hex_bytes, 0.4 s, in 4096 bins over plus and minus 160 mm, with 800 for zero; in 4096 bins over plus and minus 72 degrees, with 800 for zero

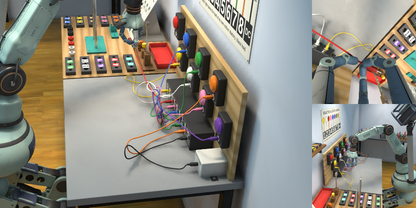R -74 782 1788, -3 99 11, -32 -11 94, 10, tips 0 -23 135, 8 1 135, -8 2 135. Base. Camera 988, 2 52 86, 100 -4 0

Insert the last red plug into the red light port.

6ED8C27AE7F67EB87BF0E800800800800800800800800800800800800
